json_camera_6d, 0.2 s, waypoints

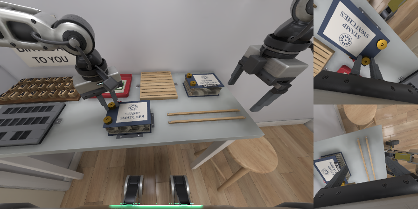R 270 -36 327, 0 66 75, 8 75 -66, 110. L -160 0 366, 0 66 75, -85 40 -35, 24. Base. Head 0 49. Camera 343, 0 -66 -75
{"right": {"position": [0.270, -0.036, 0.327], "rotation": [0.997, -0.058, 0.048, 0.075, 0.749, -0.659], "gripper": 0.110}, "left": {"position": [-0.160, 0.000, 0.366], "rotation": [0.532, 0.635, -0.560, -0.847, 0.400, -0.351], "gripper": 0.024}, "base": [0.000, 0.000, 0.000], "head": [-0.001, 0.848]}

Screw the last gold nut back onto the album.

{"right": {"position": [0.269, -0.036, 0.327], "rotation": [0.998, -0.049, 0.046, 0.067, 0.753, -0.655], "gripper": 0.110}, "left": {"position": [-0.159, 0.000, 0.365], "rotation": [-0.321, 0.710, -0.626, -0.947, -0.240, 0.213], "gripper": 0.013}, "base": [0.000, 0.000, 0.000], "head": [-0.004, 0.847]}
